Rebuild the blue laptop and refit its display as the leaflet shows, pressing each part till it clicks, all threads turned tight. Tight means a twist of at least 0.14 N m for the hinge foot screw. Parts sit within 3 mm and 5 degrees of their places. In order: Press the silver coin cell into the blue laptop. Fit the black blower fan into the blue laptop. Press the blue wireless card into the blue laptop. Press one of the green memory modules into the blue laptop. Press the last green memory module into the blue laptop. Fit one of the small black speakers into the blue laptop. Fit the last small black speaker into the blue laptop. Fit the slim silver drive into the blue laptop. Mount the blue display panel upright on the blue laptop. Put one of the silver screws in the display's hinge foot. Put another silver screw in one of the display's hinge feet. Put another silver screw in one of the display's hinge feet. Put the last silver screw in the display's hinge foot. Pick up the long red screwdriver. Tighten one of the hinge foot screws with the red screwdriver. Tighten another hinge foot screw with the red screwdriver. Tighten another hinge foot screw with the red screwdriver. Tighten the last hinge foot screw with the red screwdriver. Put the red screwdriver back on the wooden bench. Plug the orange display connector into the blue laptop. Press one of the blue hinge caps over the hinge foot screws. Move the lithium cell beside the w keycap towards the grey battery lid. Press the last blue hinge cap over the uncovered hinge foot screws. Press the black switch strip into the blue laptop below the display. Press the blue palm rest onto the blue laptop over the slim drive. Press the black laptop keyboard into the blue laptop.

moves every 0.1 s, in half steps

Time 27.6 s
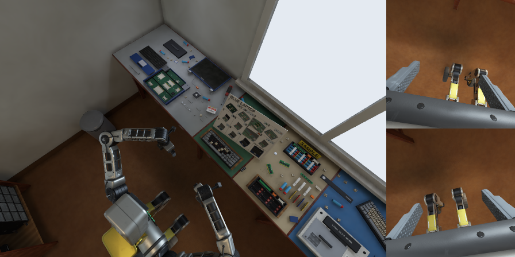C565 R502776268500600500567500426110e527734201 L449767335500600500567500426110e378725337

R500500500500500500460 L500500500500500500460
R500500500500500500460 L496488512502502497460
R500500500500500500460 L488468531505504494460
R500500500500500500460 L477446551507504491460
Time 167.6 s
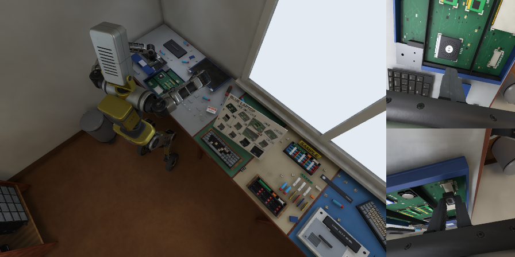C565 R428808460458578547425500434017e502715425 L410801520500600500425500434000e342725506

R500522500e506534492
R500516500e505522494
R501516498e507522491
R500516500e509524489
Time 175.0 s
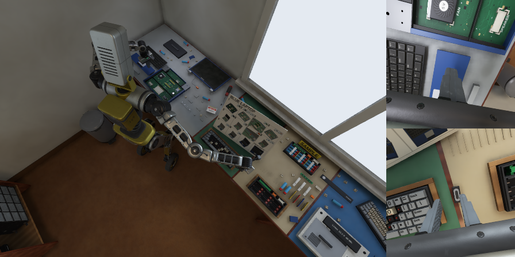C565 R571803315518597514560500420034e491742325 L392801529500600500425500434000e328725504

R514504483500514497500
R507502491
hold
hold
hold
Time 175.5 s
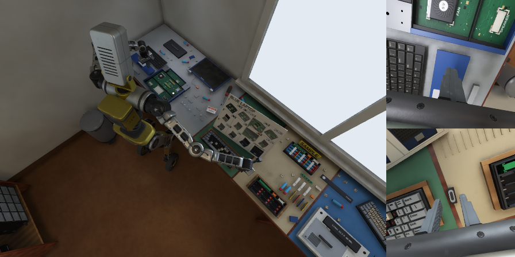C565 R573803314520597513557500418034e493742326 L392801529500600500425500434000e328725504

R503524500501498498500
R503546500501496498500
R502552501
R500544500500496500500
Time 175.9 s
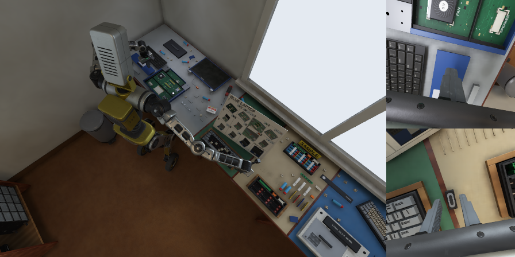C565 R573812314520597514558500419034e495744330 L392801529500600500425500434000e328725504

R500532500
R500522500
hold
R500504500
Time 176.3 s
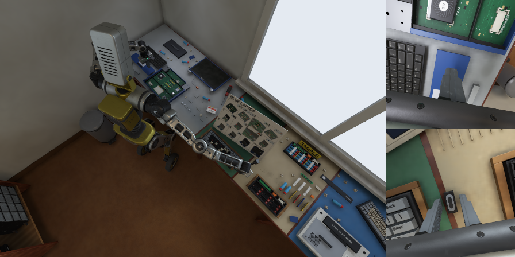C565 R573816314520597514559500419034e497746333 L392801529500600500425500434000e328725504

hold
R500500500500500500467
hold
hold
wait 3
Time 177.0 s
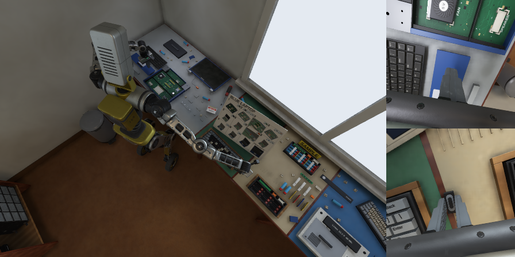C565 R573816314520597514559500419017e497746333 L392801529500600500425500434000e328725504

R500482500
R500460500
R496438505
R489428514
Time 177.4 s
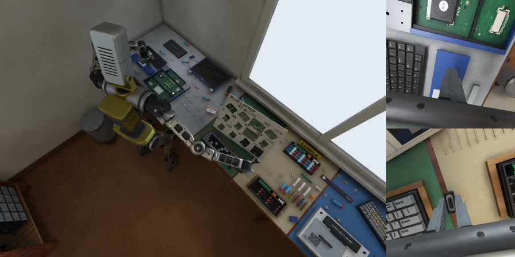C565 R573808314520597514559500419017e494743328 L392801529500600500425500434000e328725504

R472444539502492501500
R453468562502484501500
R440486578500480500500
R432496589501478498500
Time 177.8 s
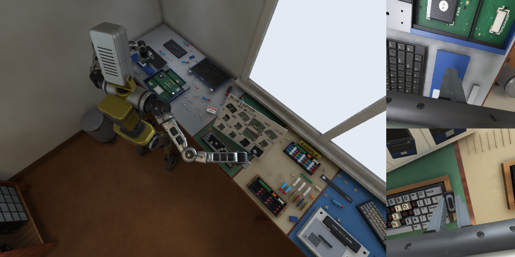C565 R564800326519597515566499425017e482744319 L392801529500600500425500434000e328725504

R427500595502478501500
R425502597503478502500
R427502598502476501500e460516489
R427502598502476501500e468512492
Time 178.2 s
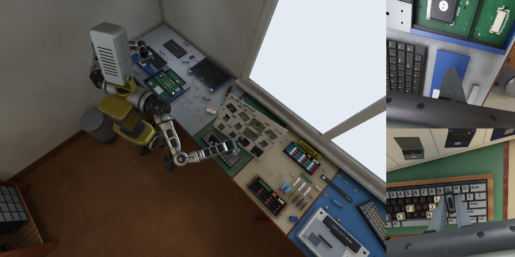C565 R550799343516597518576499435017e471747314 L392801529500600500425500434000e328725504

R429500599502476501500e482476483
R429500599502476501500e496446479
R426502599502476501500e510442485
R427502598502478501500
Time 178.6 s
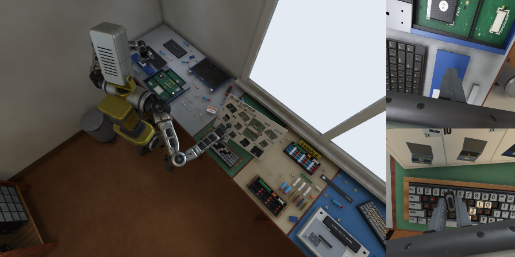C565 R533799366513597521587499451017e469739311 L392801529500600500425500434000e328725504

R425502597502478501500
R427500598502478501500e528500512
R428500596502478501500e537502517
R429500595502476501500e550500524
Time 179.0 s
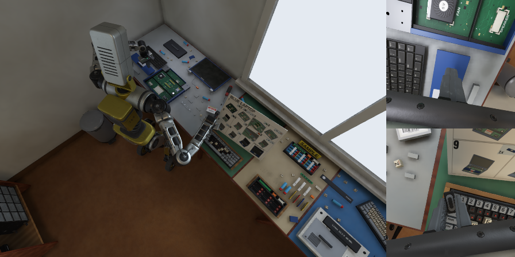C565 R517799386509597523594500465017e475737313 L392800529500600500425500434000e328725504

R428500593502476501500e562494531
R428498593500478500500e586468546
R428498593500478500500e607442568
R426498592500478500500e616430592
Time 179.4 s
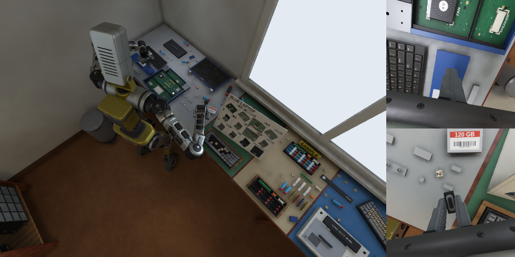C565 R504799404506597524598499480017e493730323 L392801529500600500425500434000e328725504

R422498591502478501500e608444612
R416500589502478501500
R413500584502478501500
R411498580500478500500
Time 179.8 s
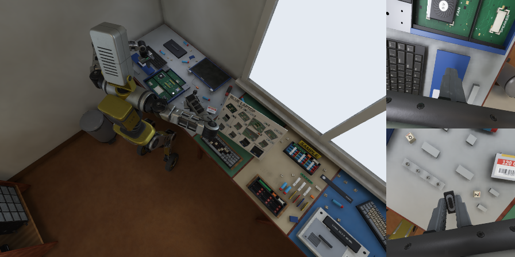C565 R484799425501597525600499498017e513722350 L392801529500600500425500434000e328725504

R410498577500478500500
R410498577500476500500
R409498576502476501500
R407498574502478501500
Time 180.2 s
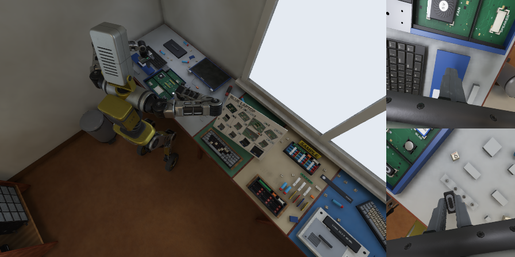C565 R467799439498597524599499513017e519722384 L392801529500600500425500434000e328725504

R408498577500478500500e472502647
R408500577499478502500e456504639
R409498576500478500500e447504624
R409498573502476501500e438508609
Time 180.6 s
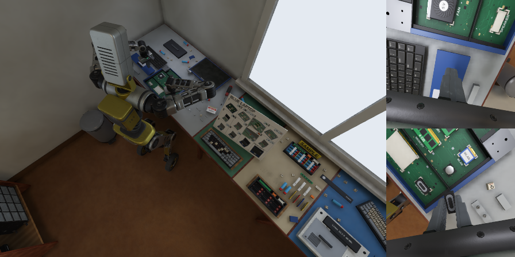C565 R445799457493597523595500531017e510723414 L392801529500600500425500434000e328725504

R407498574502476501500e433502600
R409498576502478501500
R409498576502478501500
R409500573500478500500
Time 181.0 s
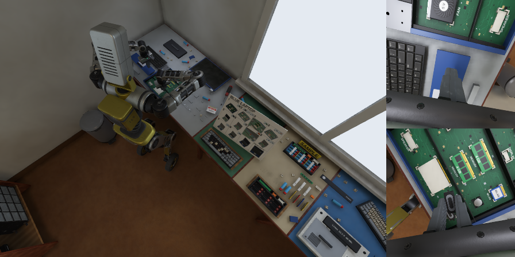C565 R425798473489597522589500546017e494724434 L392801529500600500425500434000e328725504

R407500574500478500500
R409498576502478501500
R413500574502478501500e410506548
R414502572503478500500
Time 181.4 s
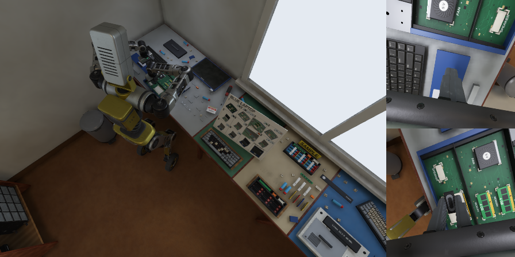C565 R407798487486597519581500559017e475727446 L392801529500600500425500434000e328725504

R434518557503482500500
R465540531
R490540513
R500520503500500500500
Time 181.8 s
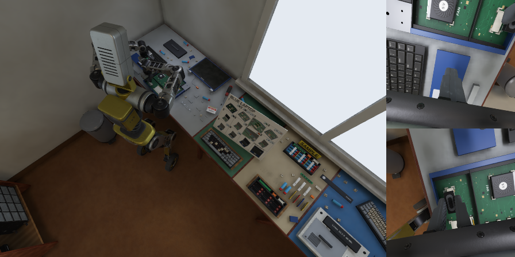C565 R396804497484597519575500566017e463732450 L392801529500600500425500434000e328725504

hold
hold
hold
R500504500
R500520500
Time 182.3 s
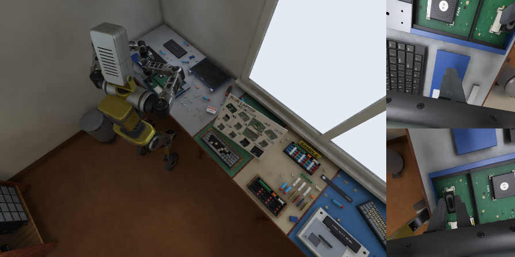C565 R396805497484597518575500566017e463732450 L392801529500600500425500434000e328725504

R499534502
R499534502
R500524500
R501518498
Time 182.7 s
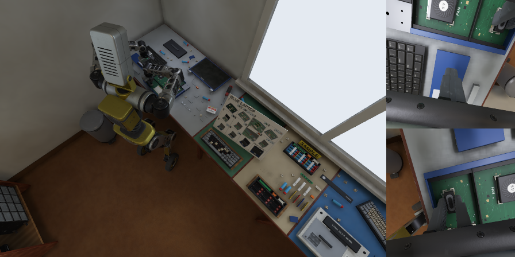C565 R395811497484597518575500566017e462736449 L392801529500600500425500434000e328725504

R500516500
R500516500
R500516500
R501522498
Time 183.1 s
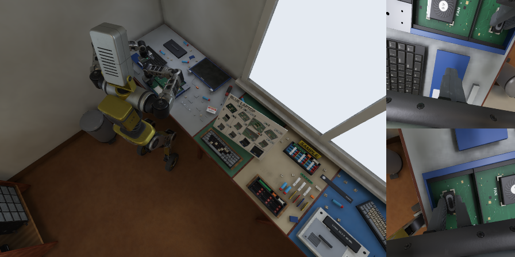C565 R395813497484597519575500566017e461737449 L392800529500600500425500434000e328725504

R501528498
R503534500
R503538500
hold
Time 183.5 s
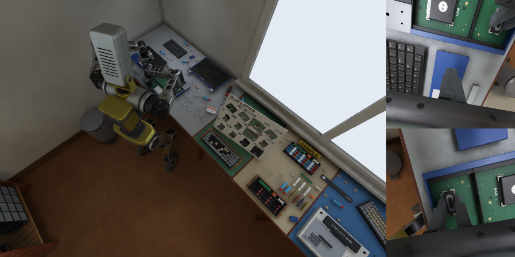C565 R395813497483597519575500566017e461738449 L392800529500600500425500434000e328725504

hold
hold
R503538500
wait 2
R503528500
R502518501e492500501
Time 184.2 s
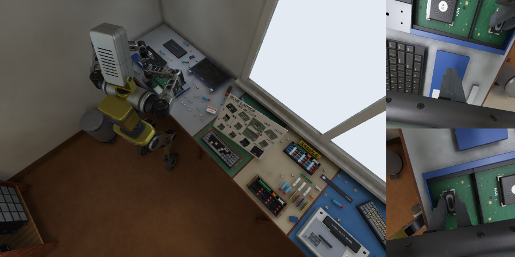C565 R395813497483597520575500566017e462738449 L392800529500600500425500434000e328725504

R502508501
R502498501
R502496501
hold
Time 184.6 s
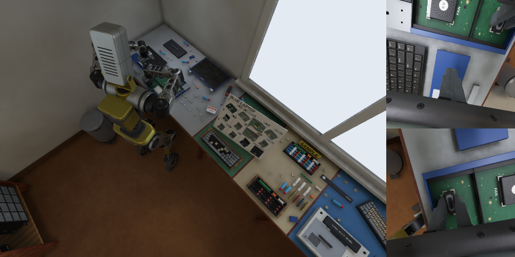C565 R395813497483597519575500566017e462737449 L392801529500600500425500434000e328725504

hold
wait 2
R500498500
R500500500498498499510
R500500500498498499507
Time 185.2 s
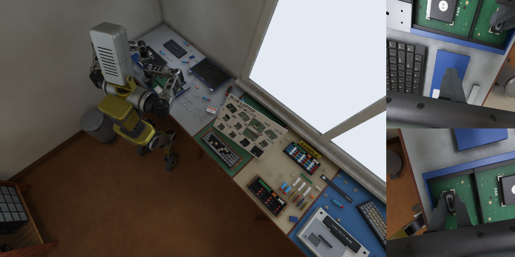C565 R395813498483597519575500566019e461737449 L392800529500600500425500434000e328725504

hold
hold
hold
hold
R501498498
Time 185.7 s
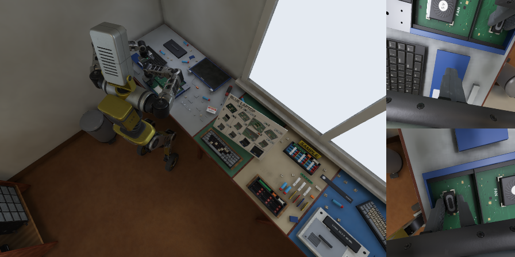C565 R395813498484597518574500567024e461737449 L392801529500600500425500434000e328725504

R501484498
R503468500500502500540
R512450494500504500540
R527440486498506499540
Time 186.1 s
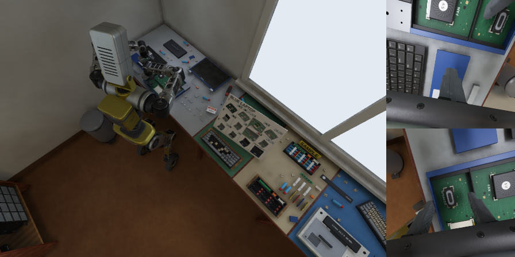C565 R397805497484597518576500566073e464733449 L392801529500600500425500434000e328725504

R558458469497514498530e560462486
R586486456495522496500e578474473
R601500447495526496500e587482462
R603502444495526496500e589484453
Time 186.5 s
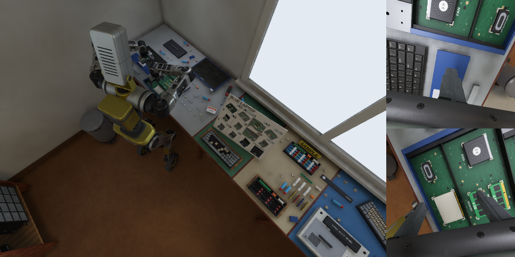C565 R415801487489598518585500553093e479727444 L392801529500600500425500434000e328724504

R603502444494526498500e582486448
R602502446494526498500e580484441
R602502446494526498500
R602502446494526498500
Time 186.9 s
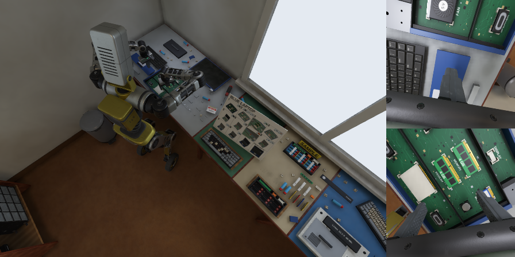C565 R437802476494598516594500535093e496724432 L392801529500600500425500434000e328725504

R602500446494526498500
R601502445494526498500e557488422
R601502445494526498500e552484419
R601500445493526499500 Le500498500
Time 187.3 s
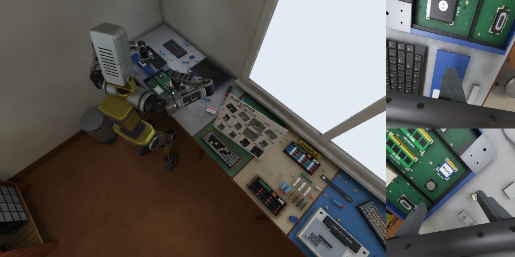C565 R457802465497599514598500519093e510722414 L392801529500600500425500434000e328725504

R601500445493526499500
R602500446494526498500
R601504445493526499500
R601502445493524499500
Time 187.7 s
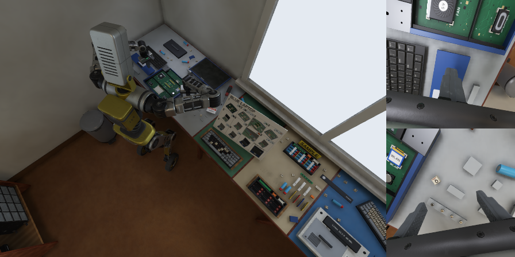C565 R481802452500600509600500497093e517720394 L392801529500600500425500434000e328724504

R601502445493526499500
R601500445494526501500
R601500447494526501500
R601500447494526501500
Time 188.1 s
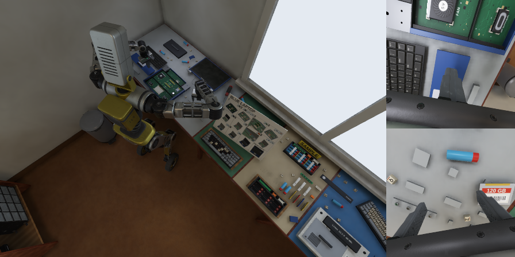C565 R503802440500600504598501478093e519720375 L392801529500600500425500434000e328724504

R598502451494526501500
R594502452494524501500e495498455
R578502463496520499500e497496469
R560500473497514500500e497498482
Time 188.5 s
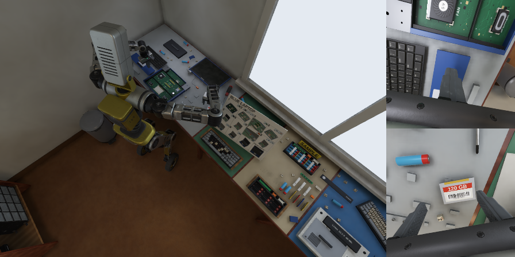C565 R520802432500600501593500463093e517720364 L392801529500600500425500434000e328724504

R531500487e498500493
R511500496498502499500
hold
hold
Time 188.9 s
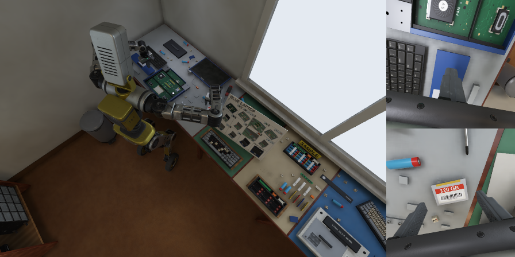C565 R524802430500600500592500461093e517720364 L392801529500600500425500434000e328724504

R497524498500502500500
R497546498
R497552498
R498544499
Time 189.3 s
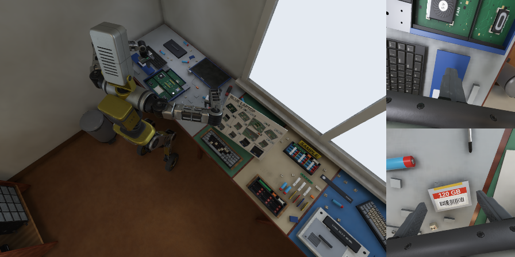C565 R523811430500600500592500460093e518722366 L392801529500600500425500434000e328724504

R498532499
R500522500
R500512500
hold
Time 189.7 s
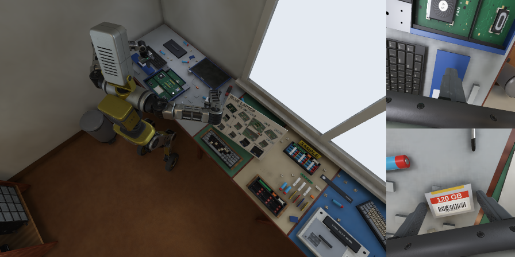C565 R523815430500600500592500460093e518723368 L392801529500600500425500434000e328724504

hold
R500498500500500500460
R500500500500500500460
R500500500500500500460
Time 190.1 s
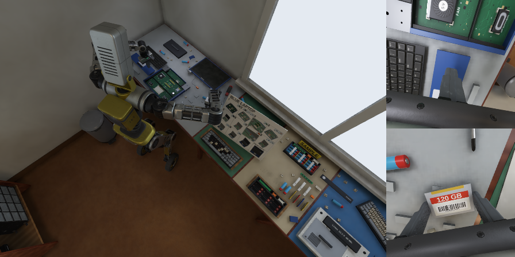C565 R523815430500600500592500460077e518723368 L392801529500600500425500434000e328724504

R500500500500500500490
R500500500500500500490
R500500500500500500490
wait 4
R500480500
R499460502
R489438507500502500500
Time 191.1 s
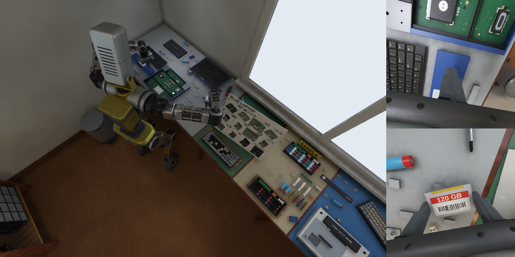C565 R523809430500600500591500460077e518722366 L392801529500600500425500434000e328724504

R472432513500504500500
R438450530500508500500e504486514
R407480543499510502500e509490543
R393496550499512502500e510494564
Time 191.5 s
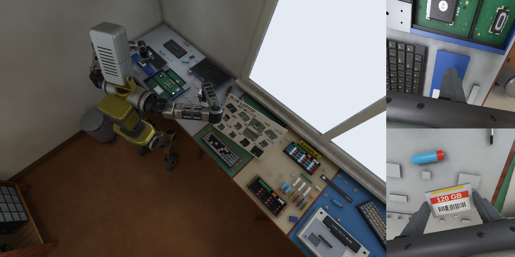C565 R508801437500600500589500454077e518720369 L392801529500600500425500434000e328724504

R390498551500512500500e505496573
R390498551502512501500e501496585
R390498551502512501500
R390498551500512500500
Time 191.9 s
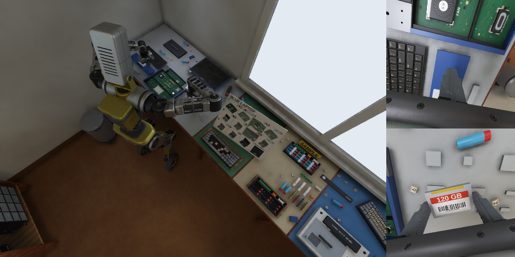C565 R487800446500600500585500447077e518719387 L392800529500600500425500434000e328724504

R392500549500512500500
R393498550502514501500e472502606
R390498551500514503500
R392496552502512501500
